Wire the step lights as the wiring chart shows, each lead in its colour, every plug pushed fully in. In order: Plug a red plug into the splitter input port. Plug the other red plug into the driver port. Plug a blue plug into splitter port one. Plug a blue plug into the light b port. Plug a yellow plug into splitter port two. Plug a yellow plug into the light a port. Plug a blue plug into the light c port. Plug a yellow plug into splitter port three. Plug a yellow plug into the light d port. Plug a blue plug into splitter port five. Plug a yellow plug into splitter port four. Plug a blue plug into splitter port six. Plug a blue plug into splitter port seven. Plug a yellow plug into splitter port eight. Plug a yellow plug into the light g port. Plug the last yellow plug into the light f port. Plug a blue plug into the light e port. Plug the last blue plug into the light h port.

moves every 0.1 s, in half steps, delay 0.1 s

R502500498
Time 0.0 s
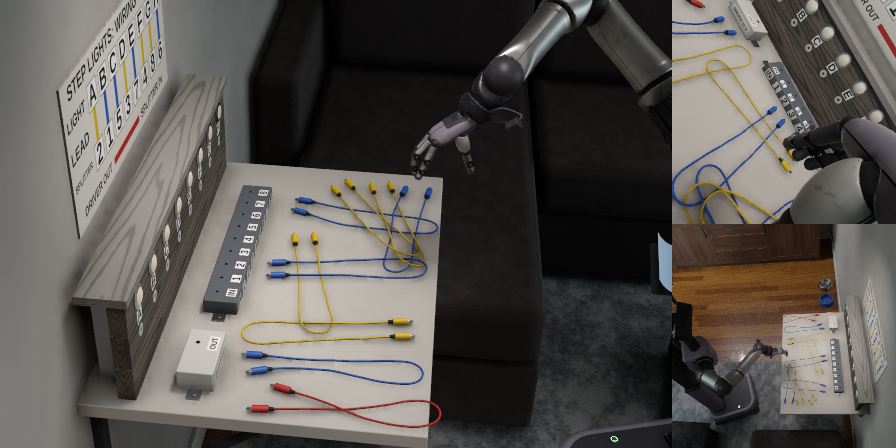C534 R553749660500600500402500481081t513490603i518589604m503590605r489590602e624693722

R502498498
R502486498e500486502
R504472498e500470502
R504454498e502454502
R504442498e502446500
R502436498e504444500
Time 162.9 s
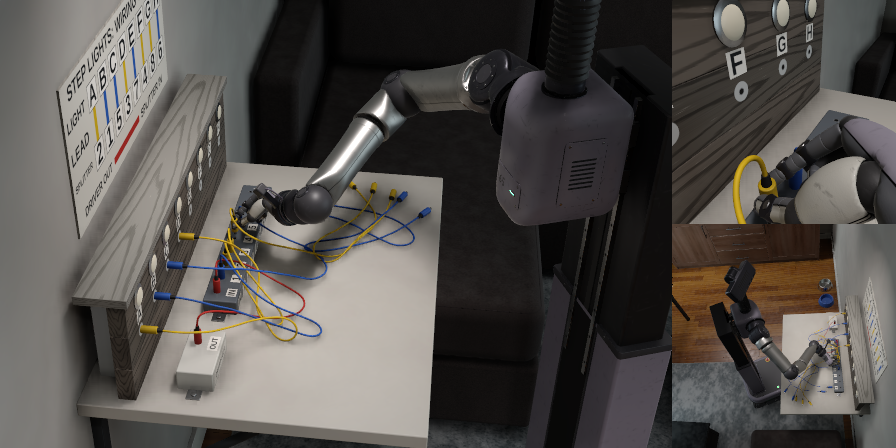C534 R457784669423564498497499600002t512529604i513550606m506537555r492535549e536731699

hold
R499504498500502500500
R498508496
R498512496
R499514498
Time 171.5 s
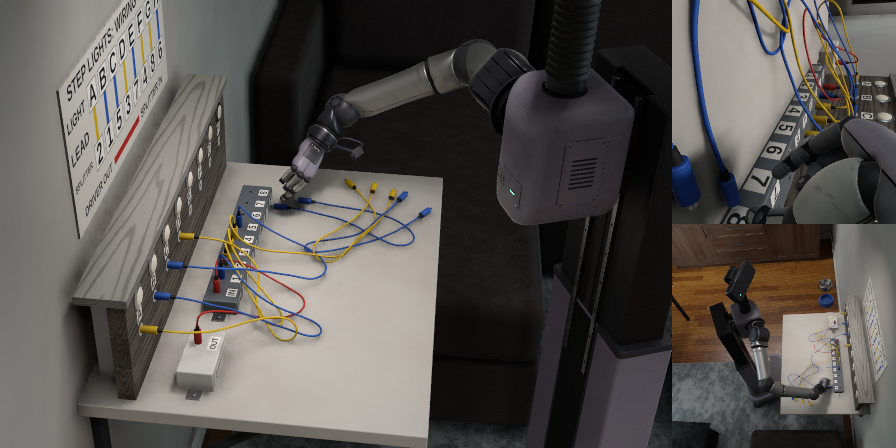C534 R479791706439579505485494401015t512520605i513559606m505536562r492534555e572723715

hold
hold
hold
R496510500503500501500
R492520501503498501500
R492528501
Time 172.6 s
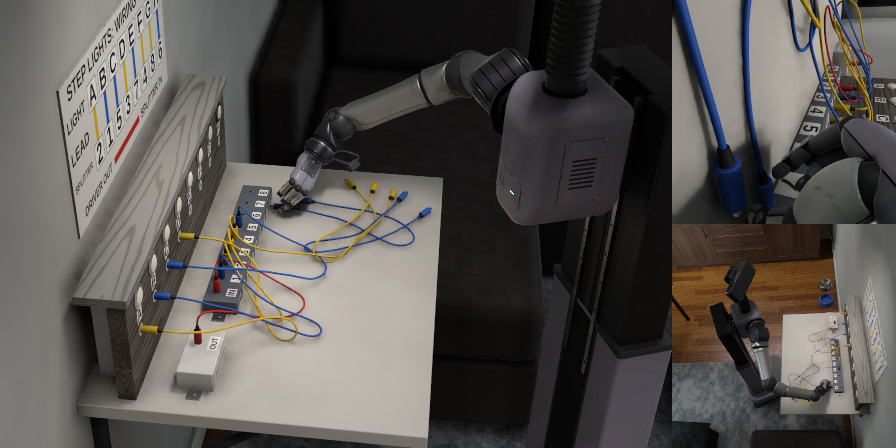C534 R478799706438578505486495401015t512520605i513559606m505536562r492534555e568728713

hold
Rt503500500
Rt504500500
Rt503505500i500494500
hold
Ri501493499
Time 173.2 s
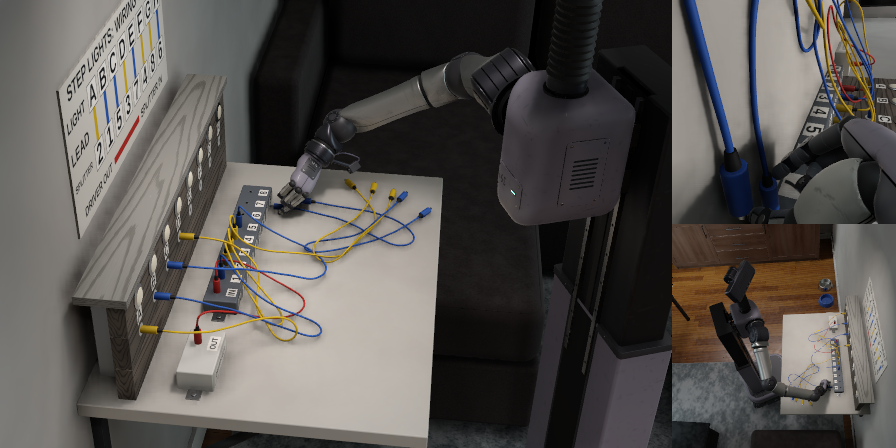C534 R478799706438578505486495401013t510521604i512557606m505536562r492534555e568728712

Rt503505500i501492499
Rt503505500
R500510500t503505500
Rt503505500i501494500
Rt502506500i501494500
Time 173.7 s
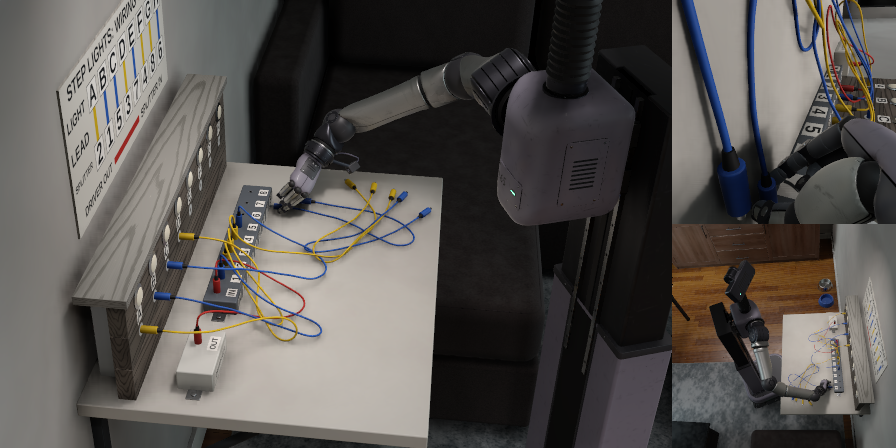C534 R478799706438578505486495401006t510525605i513552606m505536562r492534555e568728712

Rt502506500i501492500
Rt502501500i501491499
Rt502505498i501491497
Rt503509497i502487495m500500498r500500498
Rt503513496i502486494m500500497
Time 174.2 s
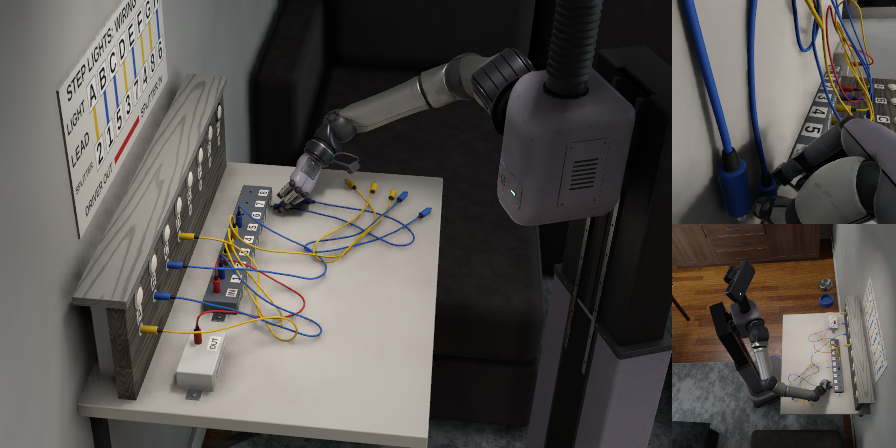C534 R478799706438578505486495401002t510528605i513548607m505536562r492534555e568729712

Rr500500497
Rm500500497
Rr500500498
hold
Rm500500497r500500498
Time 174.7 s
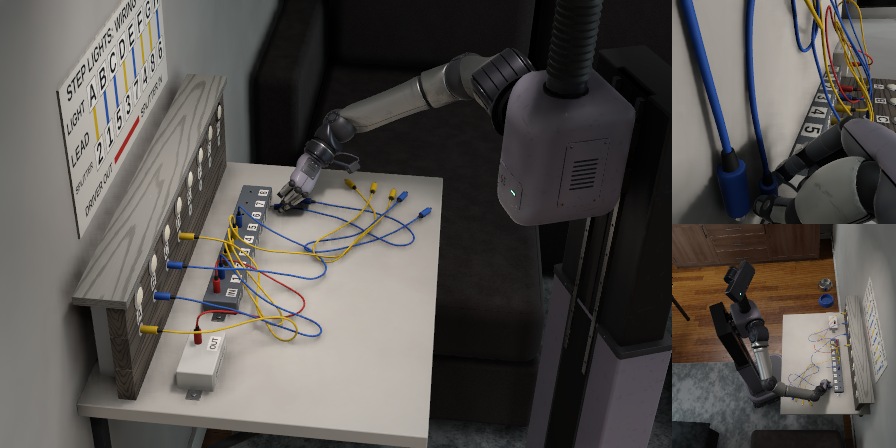C534 R478799706438578504486494401001t511529604i513549606m505536558r492534551e568729712

hold
Rr500500498
R501510502m500500498r500501498
R503506501
R507500501
R511490500m500501499r500501498
R514478498
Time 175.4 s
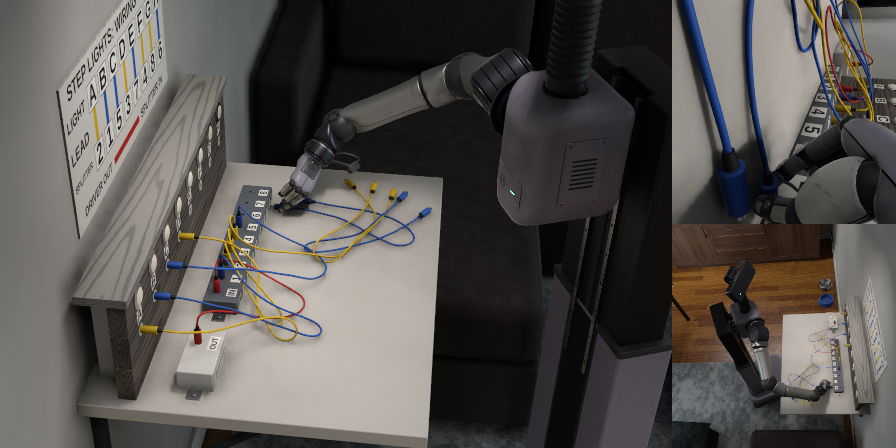C534 R478799706438578505486495401001t511529604i513549606m505537554r492535549e568728713

R511466495t502510497i502488496m500501499
R509460496t502506498i502492497r500501500
R503452497501502497500i501493498m500500501r500500501
R498442496500506496500m500499502r500500502
R493434494497520484500
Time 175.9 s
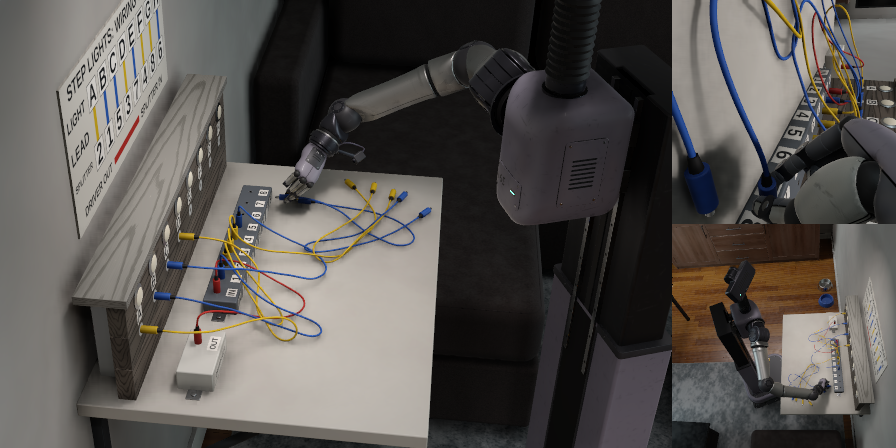C534 R481792706438579505485495401003t512527605i514548606m505538553r492536547e572723715

R487432490494538472500t501507498m500500502
R476442484489556459500
R468456477481570452500
R461468476473578449500
R459476477467582451500
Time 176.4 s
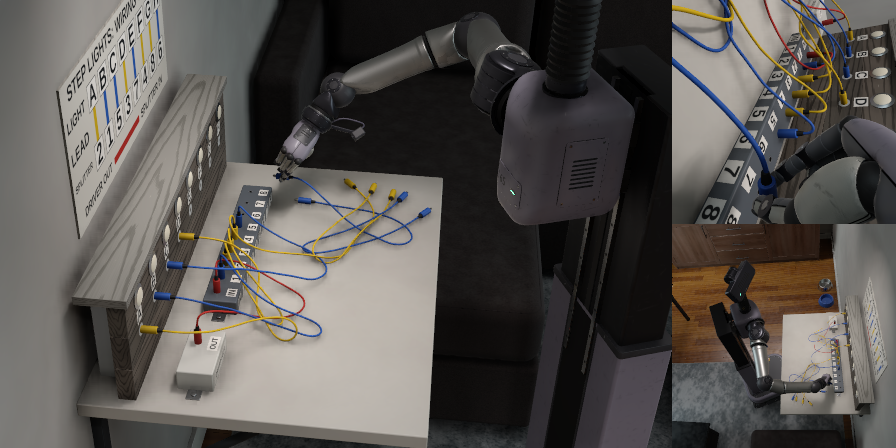C534 R478779705460590515457496410003t512528604i513549606m505537556r492536549e570708718

R460478478460584454500
R461482480455584458500
R463484481450584465500
R464488483446584471500t500508498i501492497r500499501
R467492484443584479500t500509498i502490497m500500499
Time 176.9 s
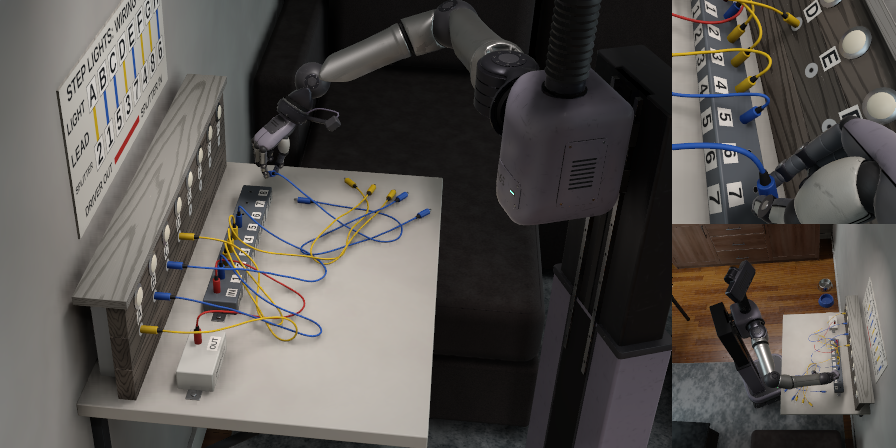C534 R471775700498600500413498450003t512528604i513549606m505537556r492536549e559703717

R469498485441584485500t501510497m500500498r500500499
R474504485438584494500t502512496i502489496
R476508486439580501500t502513496i501488496m500500498r500501498
R481510487447570508500t503513496
R484514489457560510500r500501499
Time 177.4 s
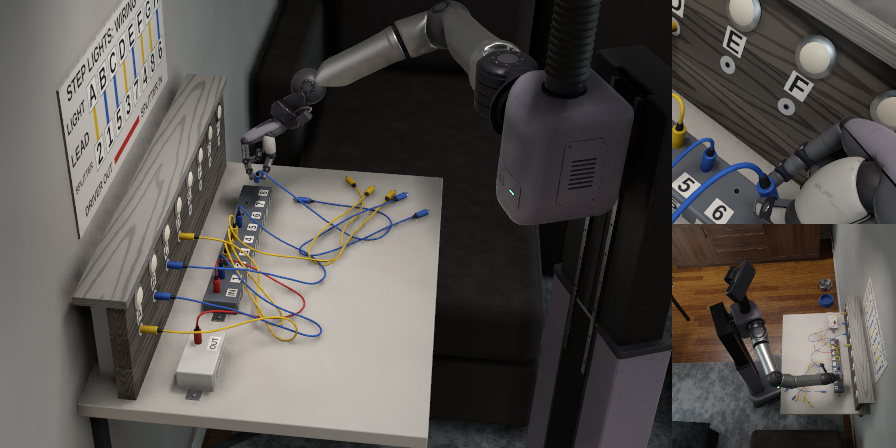C534 R465774695495591458400499510002t510528604i513548606m506537554r492535548e557704716

R487516490464552512500t503509498i502491497
R489516490468544512500t502506499i501494498
R491516491474534511500t502507498m500500501r500499501
R494518492483528510500m500500502r500499502
R495520493486524508500t503508498e486496498
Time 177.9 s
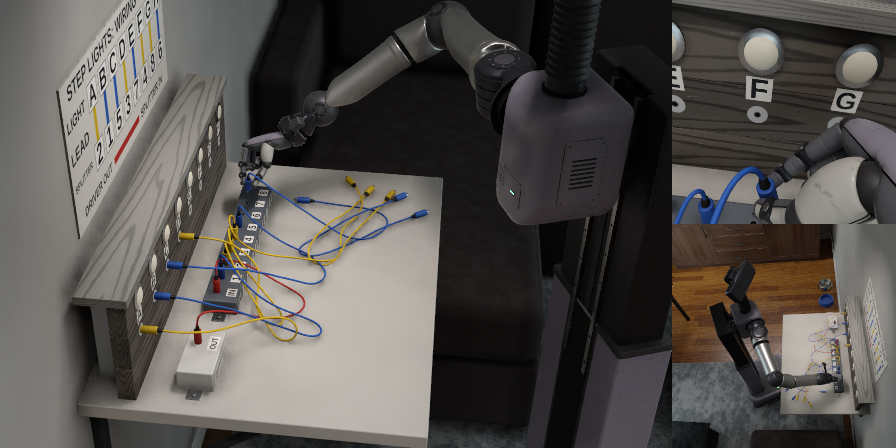C534 R461776693470575441411500546003t510527605i513548606m506537553r492536547e557704716

R498522495488524507500e486500498
R498522495486522508500e488504497
R498524495487522510500
R498532496487520510500
R498536496491518509500
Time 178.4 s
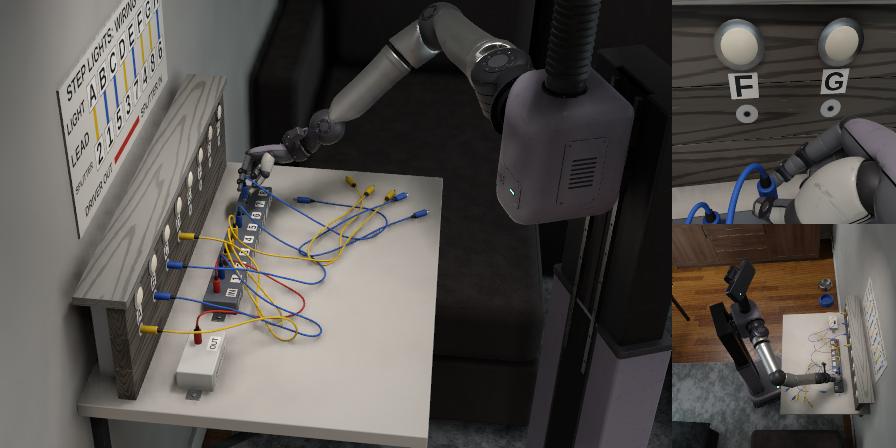C534 R460780692455566440420500560003t511527605i513548606m506537555r492535549e553704715

R499528498493512505500
hold
hold
R502504499
hold
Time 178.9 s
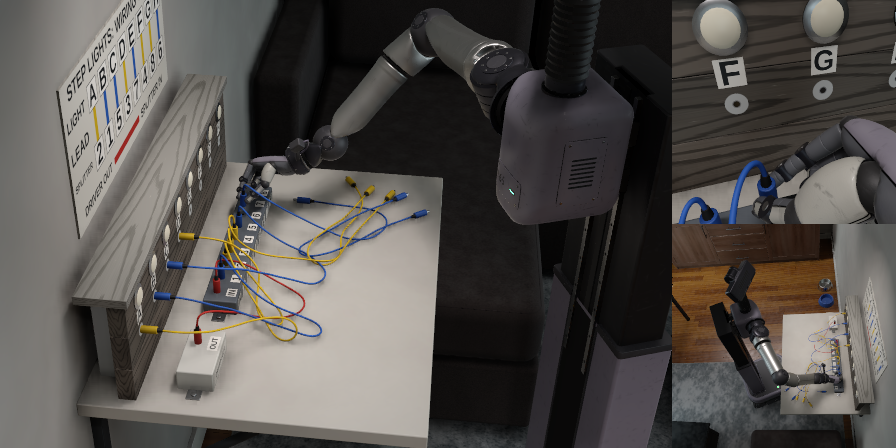C534 R459784691448561441425500567003t511527605i513548606m506537555r492535549e550707714

hold
R501506497
R502510495
R502514495
R500516496
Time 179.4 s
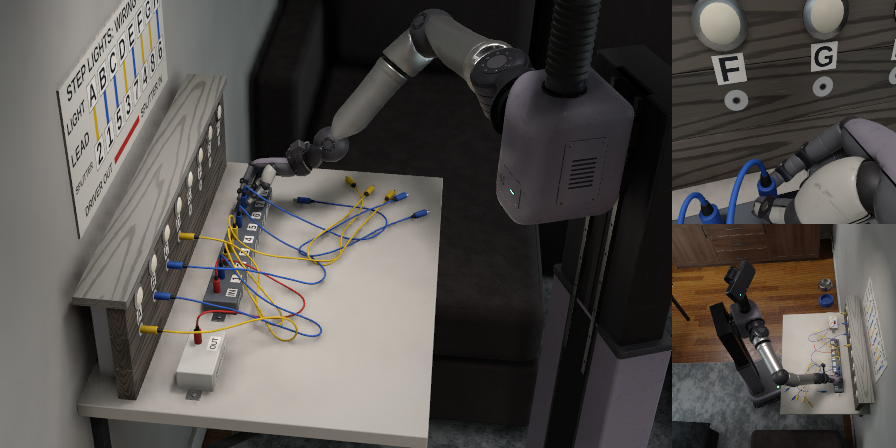C534 R460785691448562441425500567003t512527605i513548606m506537555r492535549e550707714

R499514498
R499510498
R499506498
R499504498
R499504498
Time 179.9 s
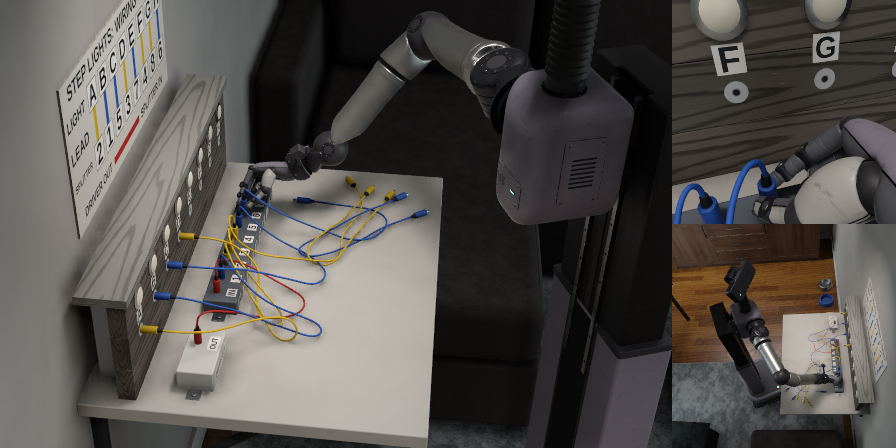C534 R459787691448561441425500567003t512528605i513549606m506537555r492535549e548708713

hold
hold
hold
R499504498t501509497i501492497m500499501r500500501
R499506498t501514496i502488496
R501508497t501515495i502486495m500500499r500500499
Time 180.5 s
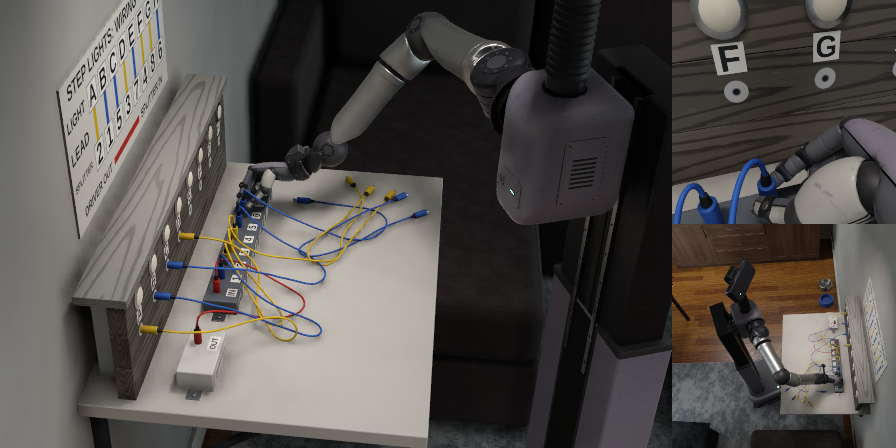C534 R459788691448561441425500567002t512528605i513548606m506537556r492535550e548708713

R501512497
R501514497t502517494i503483494m500500498r500501498
R499514498t502520492i503481492m500501498r500501498
R501514497t502522491i504478490
Rt502525489i503476488
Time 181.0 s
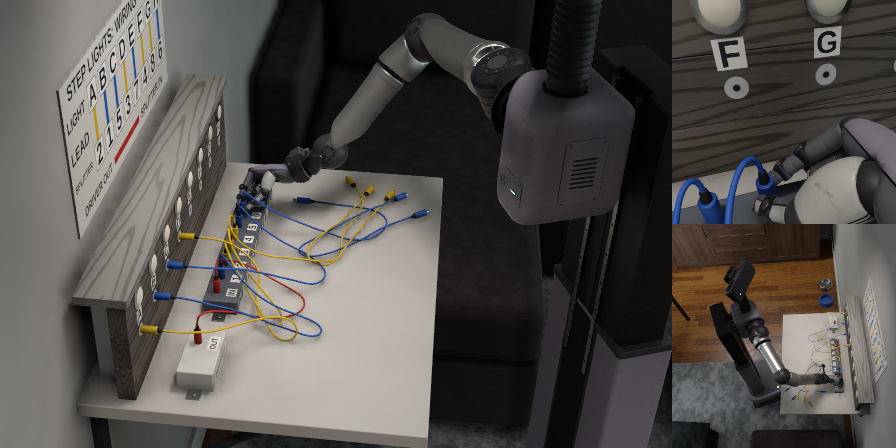C534 R459789691447561441425500567001t512529604i517548606m506538553r491536547e547709712

Rt503527488i502474486
Rt504528487i504472485
hold
hold
R501514497
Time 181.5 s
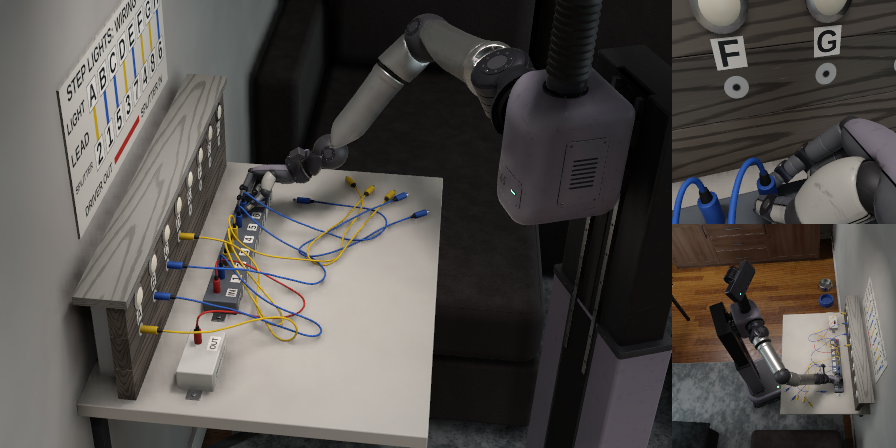C534 R459789691447561441425500567001t511529604i514548606m506538553r491536547e547709712

R501518497
R501522497
R501526497
R501526497
hold
